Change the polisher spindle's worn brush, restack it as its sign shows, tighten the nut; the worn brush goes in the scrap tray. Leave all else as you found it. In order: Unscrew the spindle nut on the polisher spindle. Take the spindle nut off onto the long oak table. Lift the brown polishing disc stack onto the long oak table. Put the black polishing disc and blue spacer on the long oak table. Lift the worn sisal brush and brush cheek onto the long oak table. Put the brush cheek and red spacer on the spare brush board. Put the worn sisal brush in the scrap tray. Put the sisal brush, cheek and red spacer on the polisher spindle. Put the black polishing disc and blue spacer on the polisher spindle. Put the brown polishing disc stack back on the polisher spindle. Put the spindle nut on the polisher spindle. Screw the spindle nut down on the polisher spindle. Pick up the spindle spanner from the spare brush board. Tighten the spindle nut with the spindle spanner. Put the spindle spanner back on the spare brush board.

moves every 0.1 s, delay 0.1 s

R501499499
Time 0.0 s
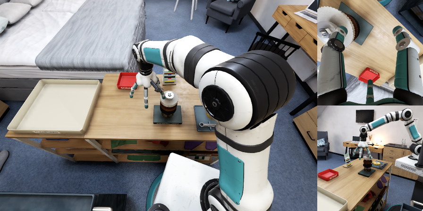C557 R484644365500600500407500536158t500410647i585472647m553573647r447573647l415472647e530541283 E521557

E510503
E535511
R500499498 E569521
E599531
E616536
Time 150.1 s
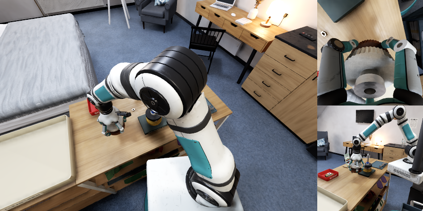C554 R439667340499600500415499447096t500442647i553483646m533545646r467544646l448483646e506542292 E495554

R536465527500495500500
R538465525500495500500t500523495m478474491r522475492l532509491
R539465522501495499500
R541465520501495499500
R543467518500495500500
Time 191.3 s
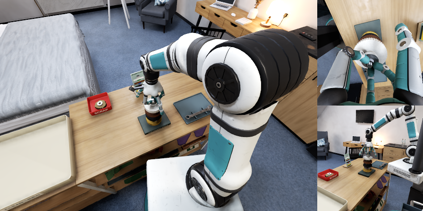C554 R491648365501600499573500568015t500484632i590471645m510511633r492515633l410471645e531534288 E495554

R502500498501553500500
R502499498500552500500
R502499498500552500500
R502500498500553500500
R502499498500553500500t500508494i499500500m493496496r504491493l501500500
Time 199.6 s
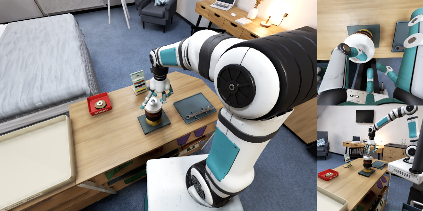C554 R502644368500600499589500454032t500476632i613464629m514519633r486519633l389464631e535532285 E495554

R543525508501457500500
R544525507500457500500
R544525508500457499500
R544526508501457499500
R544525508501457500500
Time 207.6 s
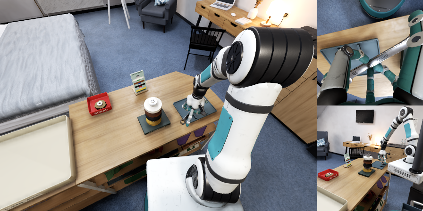C554 R550677367501600500422500563015t500483631i609464631m508512631r492512631l390464630e544537300 E495554

R470476479500482501500
R470476479499482500500
R470475480499482500500
R469475480500482501500
R469476479500482501500
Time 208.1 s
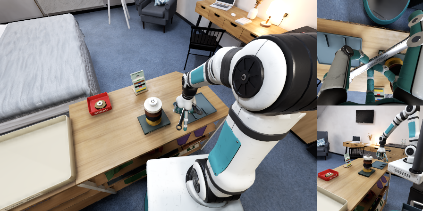C554 R533664357501600500405500533015t500483631i609464631m508512631r492512631l390464630e540532283 E495554

R470476479500482501500
R470475480499482501500
R470475480499481500500
R470476480499481500500
R470477480500482501500
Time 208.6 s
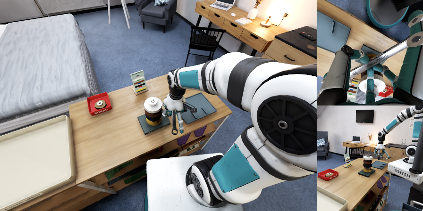C554 R516652346500600500400500499015t500483631i609464631m508512631r492512631l390464630e541530267 E495554

R474480483500484501500
R479485486499487501500
R485496491499491501500
R491507494500495500500
R497516497500498500500
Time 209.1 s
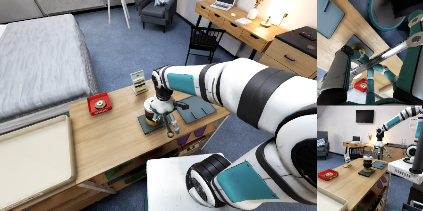C554 R503644338500600500404500472015t500483631i609464631m508512631r492512631l390464630e544530261 E495554

R500518499
R502512500500500501500
R502504500
hold
hold
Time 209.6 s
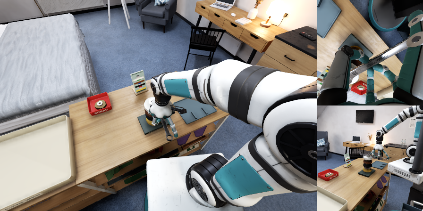C554 R502651337500600500405500470015t500483631i609464631m508512631r492512631l390464630e542530264 E495554

hold
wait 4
R500499501
R499499503500499500500
R496499507
R495499509
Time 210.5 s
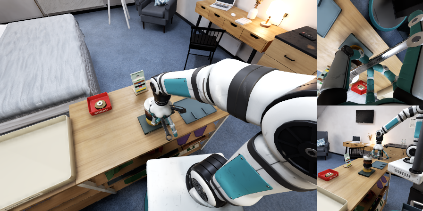C554 R501651338500600500405500470015t500483631i609464631m508512631r492512631l390464630e542530265 E495554

R497499507
hold
hold
hold
hold
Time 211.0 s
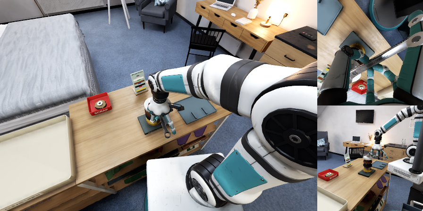C554 R500651341500600500405500469015t500483631i609464631m508512631r492512631l390464630e541530268 E495554

hold
R499499501
R498499503
R498498505
R498498504
R500499502
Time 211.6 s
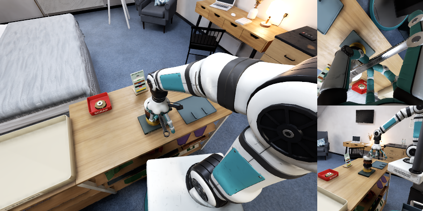C554 R499650342500600500405500469015t500483631i609464631m508512631r492512631l390464630e540530269 E495554

hold
hold
hold
R495498498500508500500
R488498496500515500500
R485499496500518500500
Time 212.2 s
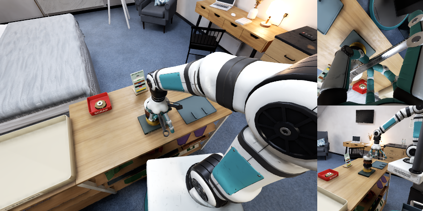C554 R497650343500600500404500474015t500483631i609464631m508512631r492512631l390464630e539530270 E495554

R485499498500519500500
R485499499500519501500
R485498500500518501500
R485498501500518501500
R485499502500519500500
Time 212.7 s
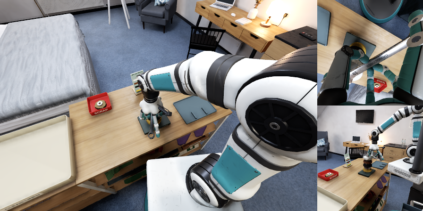C554 R489651342500600500400500508015t500482632i609464631m508512631r492512631l390464630e537530272 E495554

R485499503500519500500
R486498504500518501500
R486498505500518501500
R486499506500519500500
R487499507500519500500
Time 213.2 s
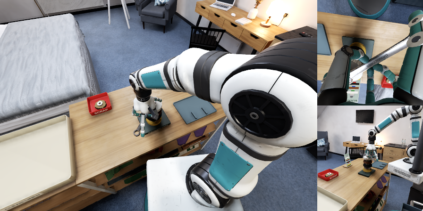C554 R481650343500600500409500541015t500482632i609464631m508512631r492512631l390464630e533531276 E495554

R487498508500518501500
R488498509501518501500
R488498511501519500500
R489499511500519500500
R490498512500518501500
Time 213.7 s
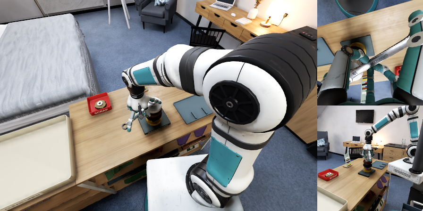C554 R474651348500600500428500570015t500482632i609464631m508512631r492512631l390464630e528532282 E495554

R491498513501518501500
R491498514501519500500
R492498515500519500500
R493498516500519501500
R494499516501518501500
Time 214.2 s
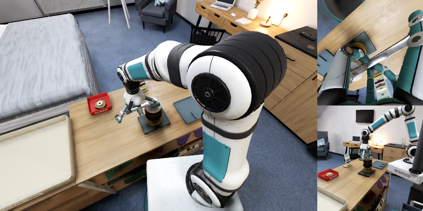C554 R470651354500600500456500590015t500482632i609464631m508511631r493512631l390464630e524534287 E495554

R495498516501518500500
R497498517501519500500
R498498516500518500500
R499498512500511501500
R500498506501504501500
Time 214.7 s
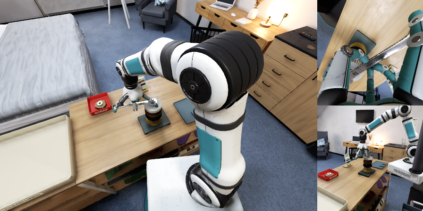C554 R467651362501600500489500599014t500482632i609464631m508511631r493512631l390464630e521537293 E495554

hold
hold
hold
R501498503500502500500
R501498505500505500500
